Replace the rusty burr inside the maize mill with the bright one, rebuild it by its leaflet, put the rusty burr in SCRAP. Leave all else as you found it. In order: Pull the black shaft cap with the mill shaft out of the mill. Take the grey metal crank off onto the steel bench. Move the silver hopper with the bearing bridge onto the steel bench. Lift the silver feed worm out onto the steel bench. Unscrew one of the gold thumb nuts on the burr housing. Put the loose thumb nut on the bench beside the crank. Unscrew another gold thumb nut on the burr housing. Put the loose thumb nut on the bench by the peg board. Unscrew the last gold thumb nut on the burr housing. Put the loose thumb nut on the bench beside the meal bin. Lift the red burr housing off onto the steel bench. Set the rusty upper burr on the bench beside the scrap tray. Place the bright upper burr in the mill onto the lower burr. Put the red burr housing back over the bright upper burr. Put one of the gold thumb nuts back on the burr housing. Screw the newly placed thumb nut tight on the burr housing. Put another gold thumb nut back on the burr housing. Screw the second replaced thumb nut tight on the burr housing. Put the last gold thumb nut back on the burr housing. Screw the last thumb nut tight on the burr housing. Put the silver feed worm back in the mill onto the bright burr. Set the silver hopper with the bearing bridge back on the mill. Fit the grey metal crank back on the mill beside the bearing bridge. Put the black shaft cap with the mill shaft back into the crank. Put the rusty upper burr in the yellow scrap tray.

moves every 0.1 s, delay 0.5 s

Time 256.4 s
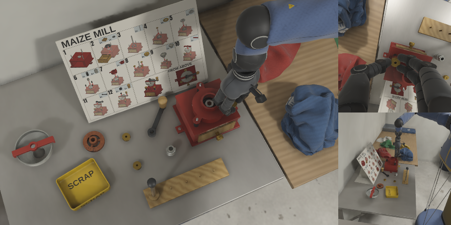C567 R545766376500600500413500450013t500480676i515516677m485516677e647651378

R499499498500550500500e503503499
R498499498499550500500
R498499498500541500500t500507498i500495499m500496499e501500499
R499499498500524500500t500501500i500499500m500499500
R499499498500502500500t500499500i500501500m500501500e498489500
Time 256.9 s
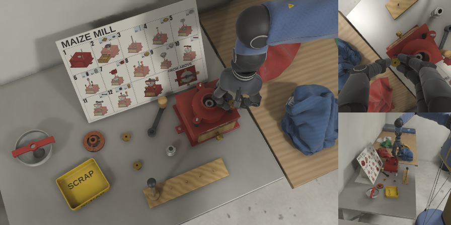C567 R545766375500600500411500546013t500480676i515516677m485516677e648652378

R499499499500480500500t500497500i500503500m500503500e498486501
R500498499500466500500t500497500i500504500m500504500
R500498499500459500500
R501497499500455500500i500502500e505499498
R500497500501453501500t500501500
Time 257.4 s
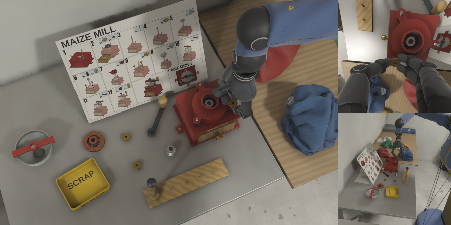C567 R545766375500600500458500591014t500480676i515517678m485517678e648652378

R500498500501452500500e503498499
R499497500500452500500t500500499i500502500m500502500
R499499499500452500500t500499500e499496500
R500499499500452500500
R500498500501451500500
